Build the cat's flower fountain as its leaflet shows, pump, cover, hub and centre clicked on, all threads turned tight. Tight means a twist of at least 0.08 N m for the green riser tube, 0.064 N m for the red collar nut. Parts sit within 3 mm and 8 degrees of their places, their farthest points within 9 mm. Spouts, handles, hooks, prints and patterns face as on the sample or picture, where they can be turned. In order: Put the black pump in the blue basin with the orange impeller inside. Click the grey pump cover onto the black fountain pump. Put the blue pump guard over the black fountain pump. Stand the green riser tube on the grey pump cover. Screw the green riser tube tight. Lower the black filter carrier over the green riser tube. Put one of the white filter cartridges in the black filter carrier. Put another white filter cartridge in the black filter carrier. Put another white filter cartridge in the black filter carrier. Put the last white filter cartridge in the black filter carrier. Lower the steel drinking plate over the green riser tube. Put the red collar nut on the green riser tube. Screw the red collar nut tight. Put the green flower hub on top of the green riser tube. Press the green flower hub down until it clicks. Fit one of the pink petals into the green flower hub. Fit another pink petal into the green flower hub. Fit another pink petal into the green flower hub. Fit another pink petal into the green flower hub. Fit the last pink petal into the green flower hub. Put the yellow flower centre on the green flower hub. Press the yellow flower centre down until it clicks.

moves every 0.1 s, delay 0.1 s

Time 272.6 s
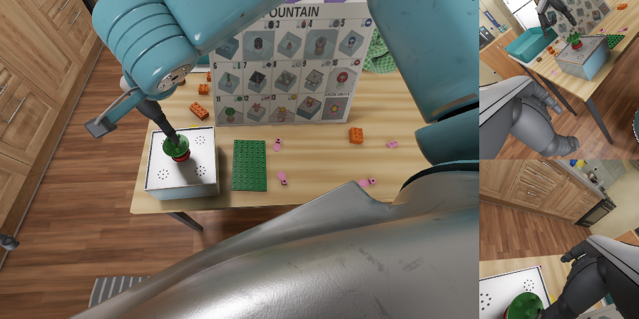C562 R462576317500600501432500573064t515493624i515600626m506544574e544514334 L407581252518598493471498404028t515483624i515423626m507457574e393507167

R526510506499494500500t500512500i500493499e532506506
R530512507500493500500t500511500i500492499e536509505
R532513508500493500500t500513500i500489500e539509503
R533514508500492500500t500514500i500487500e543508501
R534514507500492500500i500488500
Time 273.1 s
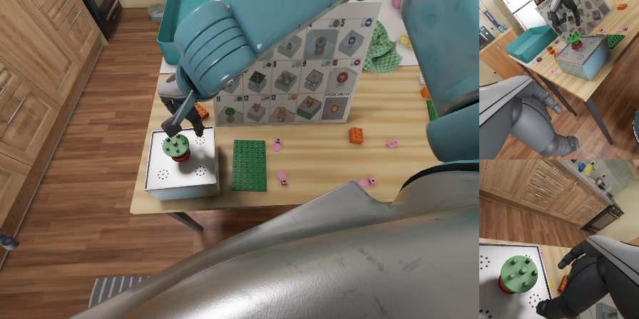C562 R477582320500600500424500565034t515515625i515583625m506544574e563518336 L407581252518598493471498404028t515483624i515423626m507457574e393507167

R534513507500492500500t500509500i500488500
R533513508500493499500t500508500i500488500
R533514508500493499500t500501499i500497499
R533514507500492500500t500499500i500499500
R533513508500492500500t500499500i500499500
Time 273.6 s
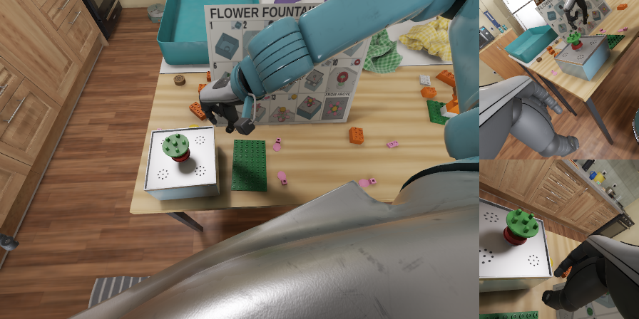C562 R495589324500600500415500553016t515525624i515568625m507544574e587524331 L407581252518598493471499404028t515483624i515423626m507457574e393507166

R533513508500493500500t500505499i500494499m500500499
R533514508500493500500t500502500i500499500m499500500e538505478
R534514507500492500500t500502500i500499500e536505475
R533513508500492499500t500505499i500496499m500500499
R533513508500493499500t500499500i500501500m500500501
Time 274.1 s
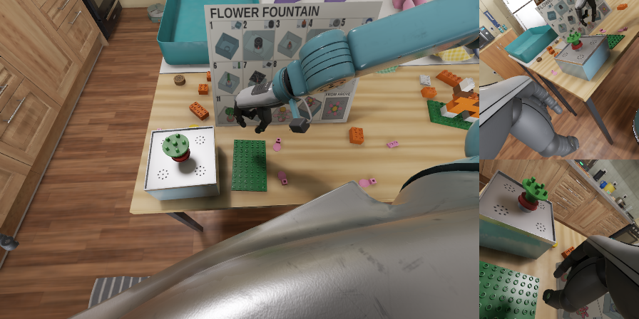C562 R512596328499600500409499541013t515527624i515566625m506544574e607529319 L407581252518598493471498404028t515483624i515423626m507457574e393507167

R533513508500493500500t500504499i500496499m500500499
R532514507500493500500t500499501i500501501m500500501
R528515507500493500500t500502500i500499500
R522516505500494499500t501506499i501495499m500500498
R514517503t500499500i500501500m500500501
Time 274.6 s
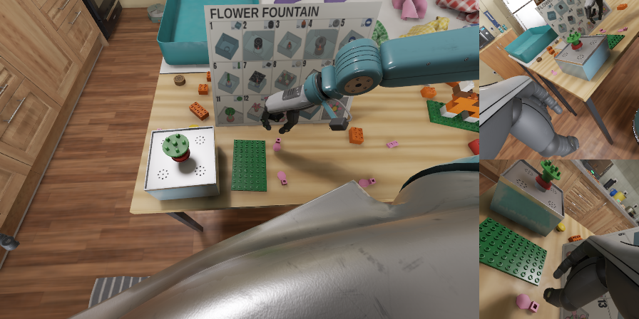C562 R528603332499600500404499529009t515529624i516564625m506543574e618533307 L407581252518598493471498404028t515483624i515423626m507457574e393507167

R507516502m500500501
R502510501500499500500
hold
hold
R500500499
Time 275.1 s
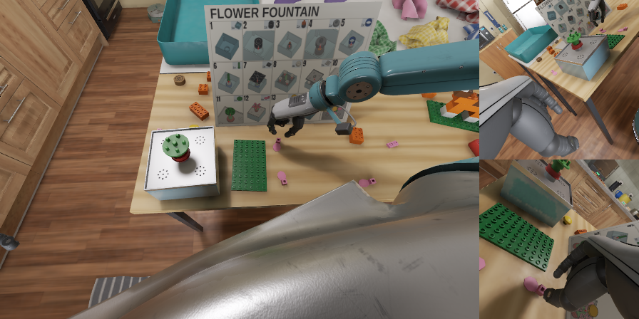C562 R531609333500600500404500527011t515528624i516565625m506543575e618534307 L407581252518598493471498404028t515483624i515423626m507457574e393507167

R500502499
R500509500500499500500
R500517500500498500500e496505505
R500521500e495507506
R500520500e494508506
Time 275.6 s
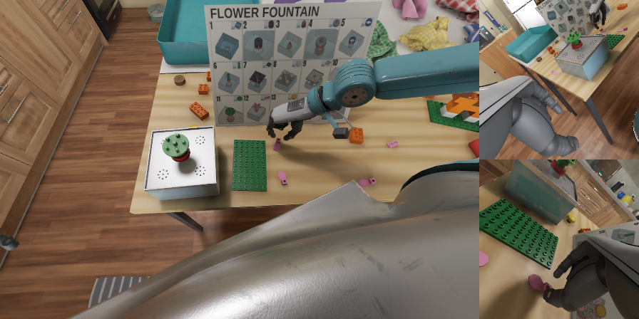C562 R531614332500600500403500525011t515528624i516565625m506543575e617536309 L407581252518598493471498404028t515483624i515423626m507457574e393507166

R499512500e496505504
Re499503501
hold
hold
Rt500502500i499499500
R500501500t500504500i500497500
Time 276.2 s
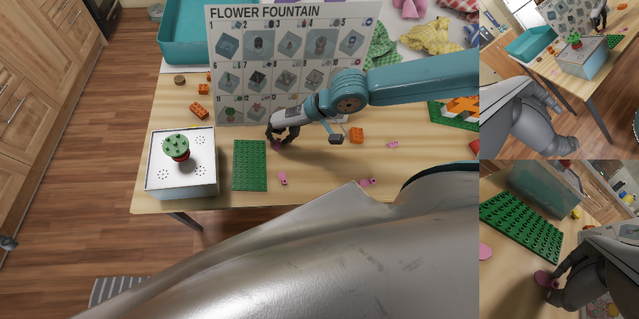C562 R531617332500600500403500525011t515529624i516565625m506543575e616537310 L407581252518598493471498404028t515483624i515423626m507457574e394507166

hold
Rt500504500i500497500
Ri500497500
Rt500503500i500497500
Rt500503500i500496500
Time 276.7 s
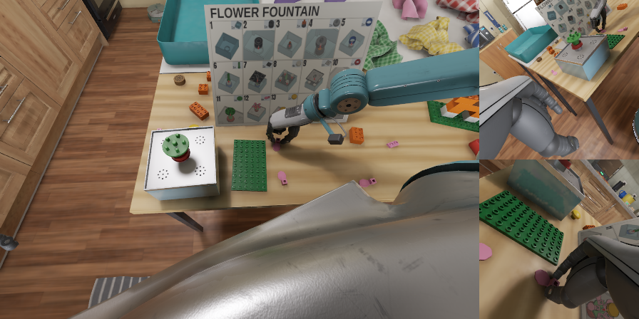C562 R531617332500600500403500525004t515534624i516562625m506543575e616537310 L407581252518598493471498404028t515483624i515423626m507457574e394507166

R501499500i500496500
R501490500t500503500i501495500
R500479500t500502499i500497499m500500499
R498469500t500507498i501494498m500500497
R495465498t501510496i502491496
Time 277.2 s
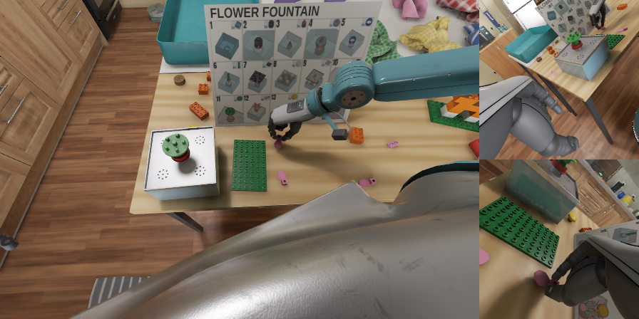C562 R531610332500600500403500525002t515535624i516559625m506544574e618536307 L407581252518598493471498404028t515483624i515423626m507457574e393507166

R486470496500499500500t501510497m500500497
R476478494500498500500t501510497i501491497m500500497
R467483492500497500500m500500497
R462486490m500500497
R465490490500498500500m500500497e472491528
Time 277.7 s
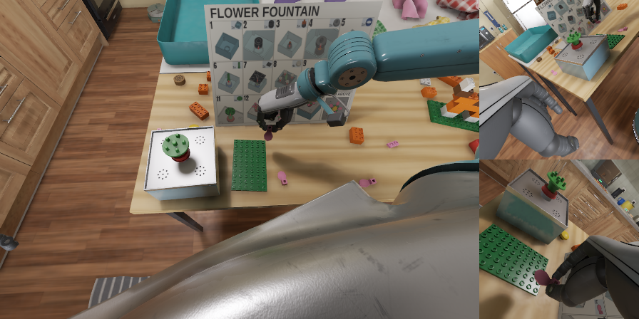C562 R517598329500600500402500522001t515536624i516559625m506544569e611533316 L407581252518598493471498404028t515483624i515423626m507457574e393507166

R473493493
R485495496500499500500m500500497
hold
R500500500m500500497
hold
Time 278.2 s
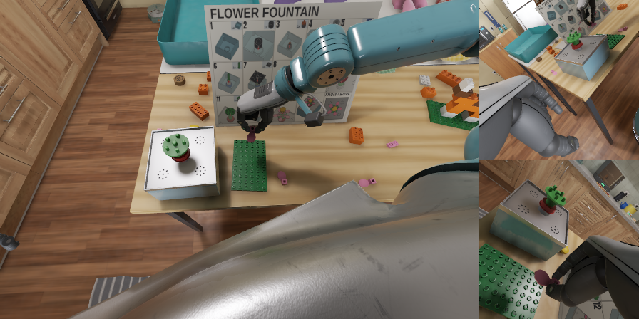C562 R510596327500600500402500520001t515536624i516559625m507544565e604531322 L407581252518598493471498404028t515483624i515423626m507457574e393507167

B500501499
Rm500501498 B500507491
B501518476
B502530459
B502540446
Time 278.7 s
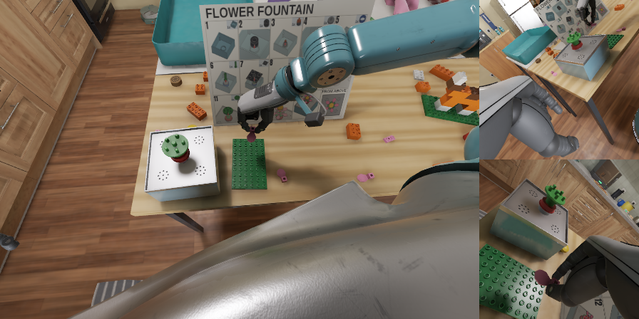C562 R510596327500600500402500520001t515536624i516559625m507545563e604531321 L407581252518598493471498404028t515483624i515423626m507457574e393507166

B503546437
B504548434
B504547436
B503542443
B502533454
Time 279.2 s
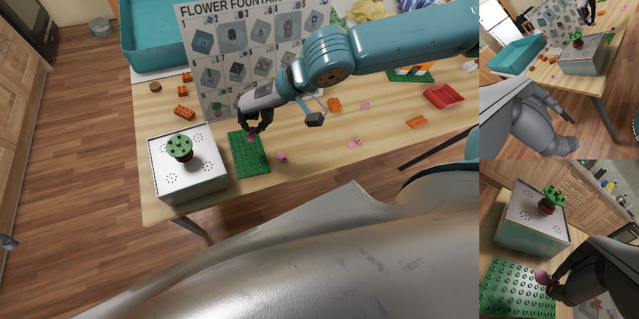C562 R510596327500600500402500520001t515536624i516559625m507545562e605531322 L407581252518598493471498404028t515483624i515423626m507457574e394507167

B501521469
B500509486
B498507490
B495514479
B491527462
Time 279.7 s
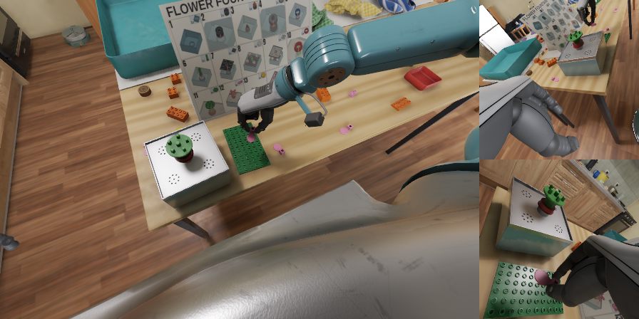C562 R510596327500600500402500520001t515536624i516559625m507545562e604531321 L407581252518598493471498404028t515483624i515423626m507457574e393507166

B488538447
B487545437
B487547433
B487546435
B487542441
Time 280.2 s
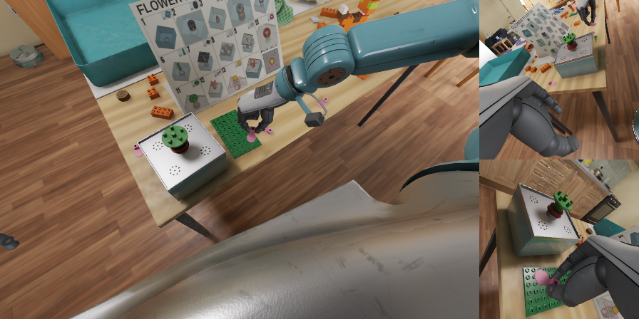C562 R510596327500600500402500520001t515536624i516559625m507545562e604531321 L407581252518598493471498404028t515483624i515423626m507457574e393507167

B489534452
B493523467
B497511484
hold
hold
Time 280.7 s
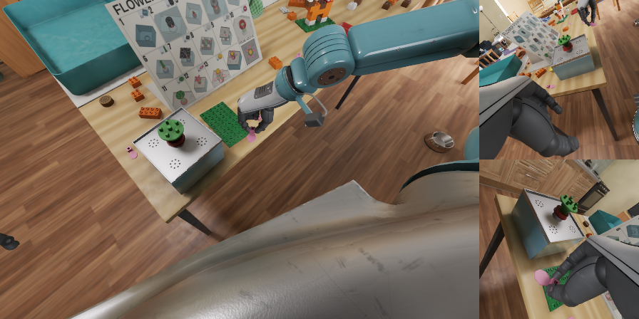C562 R510596327500600500402500520001t515536624i516559625m507545562e605531321 L407581252518598493471498404028t515483624i515423626m507457574e393507167

hold
hold
hold
hold
R490493497
R478486494500499500500
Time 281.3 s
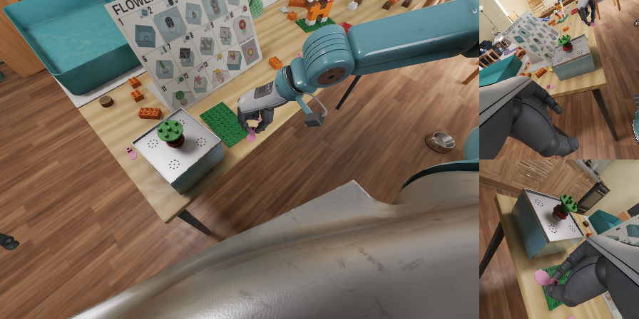C562 R509595326500600500402500520001t515536624i516559625m507545562e603531322 L407581252518598493471498404028t515483624i515423626m507457574e393507167

R467479491500498500500
R460474489500497500500
R457472488500497500500e457481521
R456471487500498501500e455480517
R455471488500498501500e455480513
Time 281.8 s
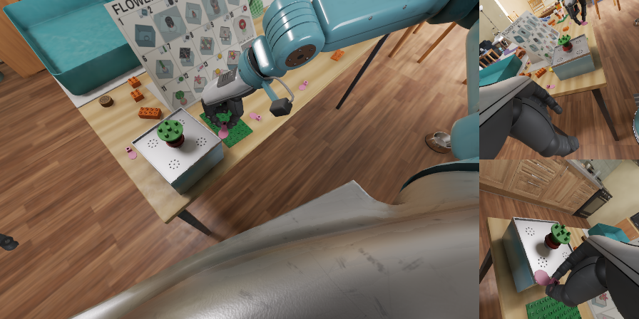C562 R489581321500600500401500516001t515536624i516559625m507545562e583522333 L407581252518598493471498404028t515483624i515423626m507457574e394507166

R456471488500497500500e454479509
R458474488500497500500e455480505
R459478489500498501500
R464492490500498501500
R470507491
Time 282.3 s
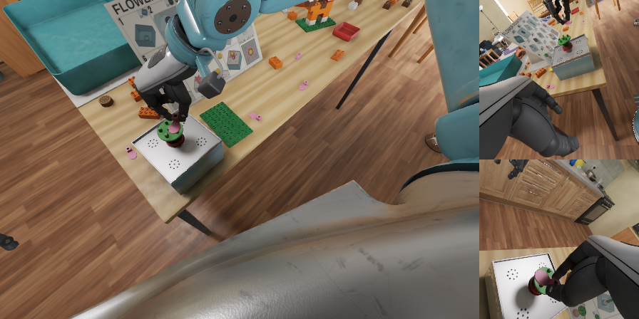C562 R467570315500600500401500512001t515536624i516559625m507545562e560514335 L407581252518598493471498404028t515483624i515423626m507457574e394507166

R481521495500499500500
R491525498
R498518500
hold
hold
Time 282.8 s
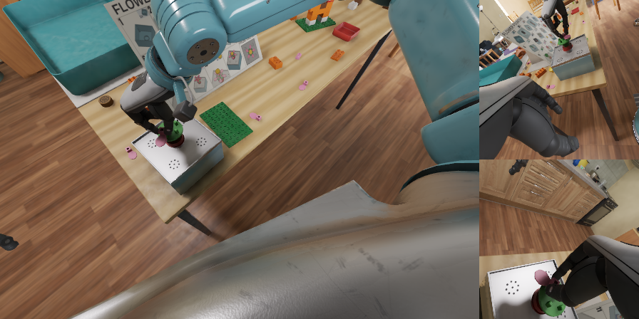C562 R461579313500600500401500511001t515536624i516559625m507545562e553519336 L407581252518598493471498404028t515483624i515423626m507457574e393507166

R500500500
hold
R500501501498502498500
R500502502497503496500
R500503501498502497500
R500504500
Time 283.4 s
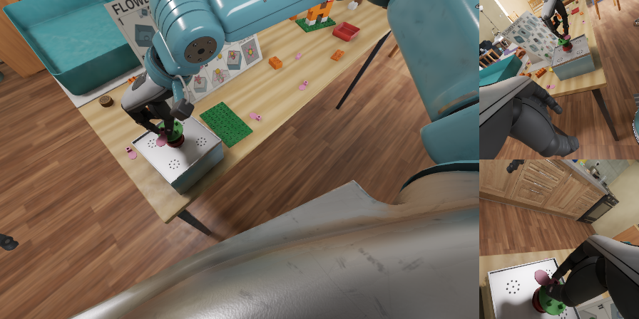C562 R461579314503600498401504513001t515536624i516559625m507545562e552519336 L407581252518598493471498404028t515483624i515423626m507457574e394507166

R500505500
R500505500
R500505500
R500505500
hold
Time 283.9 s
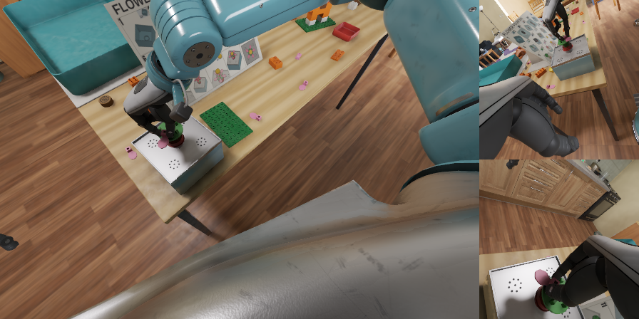C562 R462582314504600497401504514001t515536624i516559625m507545562e552520337 L407581252518598493471498404028t515483624i515423626m507457574e394507166

hold
hold
R500501500t501505499i501495499 L502504512500503501500t500494500i500507500
Rt500501500i500500501 L505508526501506502500t500489500i500511500
Rt500499500i500501500 L507512539501509502500t500496499i501505499m500500499
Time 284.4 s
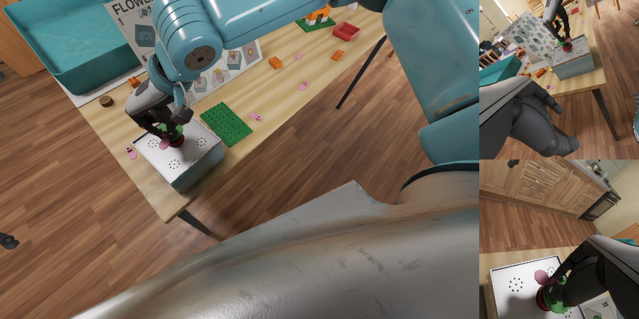C562 R461582314504600498401504514002t516535624i516559625m507545562e551521337 L408582255517598493469498405024t515481625i515427626m507457574e388510172

Rt500498500i500502500 L509514547502511503500t500499500i500503500m499500500
R499500499t500498499i500502499 L510515551502512504500t500497500i500503500
R499498498t500497500i499503500e498496499 L509515552503511504500t500497500
R500494498t500497500i499504500e499492498 L509515552503511503500t500496500e491576558
R500489498 L510515552503512503500t500497499i500504499e500561561
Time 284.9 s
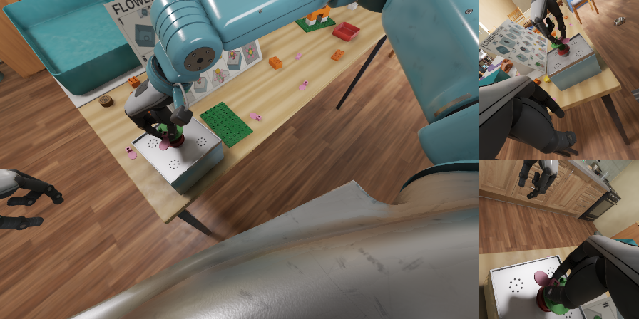C562 R461582313504600498401504514007t515532624i515562625m507545562e551519336 L412589280510599493451499413014t515474624i515434626m506457574e375547197

R501481499t500498500m500500502 L512515552503513504500t500494499i501508498m500500498e506546561
R503475502499501499500t500498500m500499507 L511516551503512503500t499500500i500501500m501500500
R511476509500502500500m500499505 L511515551503512503500t500498500i500503500m500500499
R520482517500503500500m500499508 L511516551503512503500t500501501i499496501m500500501
R529494525500504500500 L510516549504512503500
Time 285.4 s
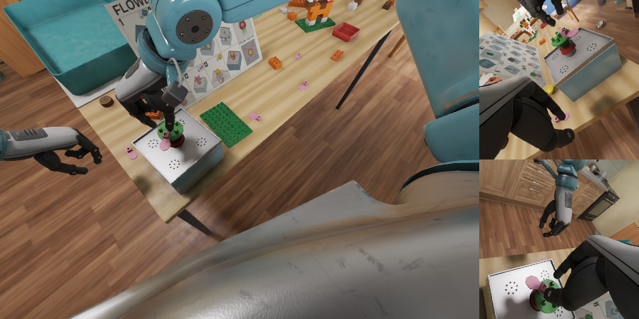C562 R464572315504600497401504516010t515529624i515565625m507544568e558514336 L417598307504600496433499426009t515471624i516438625m506457573e381565229

R534503529500505500500m500500505 L509516545504510503500
R538509531500506500500e543507496 L506520531503507502500t500501500
R539509533500506500500m499500502 L503523518502504501500
R539509533501506500500t500499500 L501516507
R539510533501506500500 L500506502
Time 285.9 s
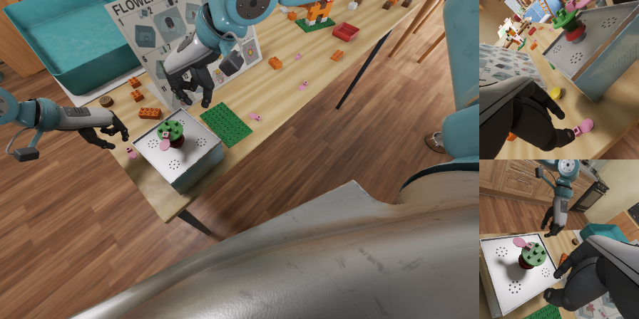C562 R483574331503600497403503525010t515529624i515565625m506543574e579519333 L420608325500600499423500436011t515472624i515435625m506457574e388569242

R540509533501506500500
R540509534500506500500
R539509534500506500500
R539509534501507500500e528508485
R539509533501506500500e525506485
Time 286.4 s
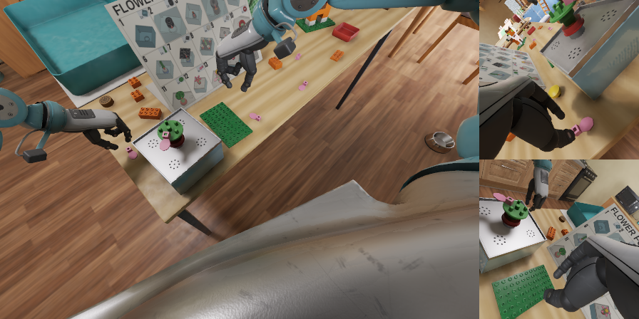C562 R504579349502600498407503536011t515528624i515565625m506543574e598525326 L420609325500600500423500436011t515472624i515435625m506457574e388570242

R537508532501506500500e521505486
R532507527500505500500
R524506520500504500500
R513504511
R504501504
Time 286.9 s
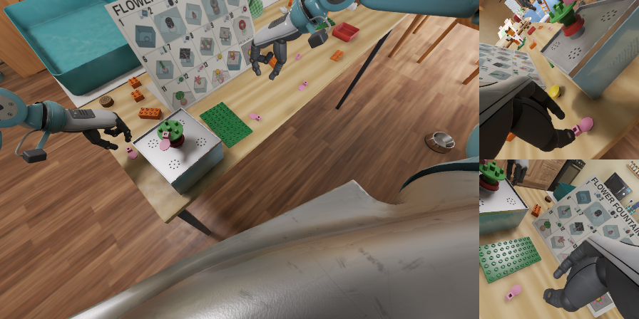C562 R520583363501600498410502544011t515528624i515565625m506543574e605528321 L420609325500600500423500436011t515472624i515435625m506457574e388569242

hold
hold
hold
hold
R500500500 L501508501500501500500
L501517501500502500500
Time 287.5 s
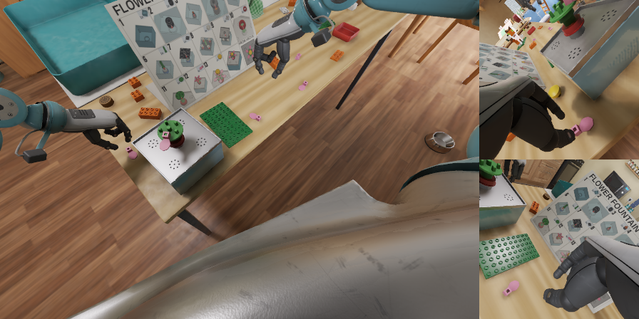C562 R520583363501600498410502544011t515528624i515565625m506543574e605528321 L420609325500600500423500436011t515472624i515435625m506457574e388570242

L501522500
L500521500500501500500
L500513500
hold
hold
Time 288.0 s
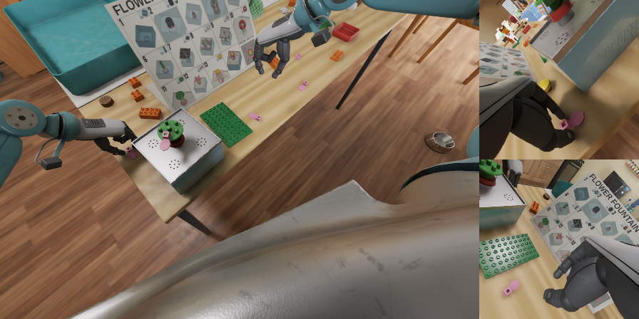C562 R520583363501600498410502544011t515528624i515565625m506543574e605528321 L420618325500600500422500438011t515472624i515435625m506457574e390573242

hold
L500500500t500495500i500505500
L500501500
Lt500495500i501506500
Lt500495500i501506500
Lt500496500i501506500
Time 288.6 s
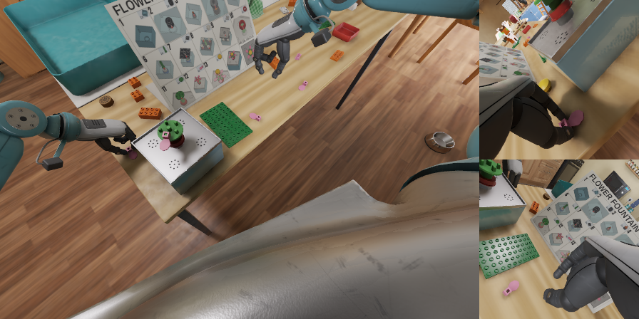C562 R520583363501600498410502544011t515528624i515565625m506543574e605528321 L420618325500600500422500438003t515467624i516440626m506457574e390573242

L500501500t500499500i500502500
Lt501496499i501506498m500500499
L500499500t501492497i502509496m500500497
L500488500t501489496i502511495
L500474500i501510496m500500497
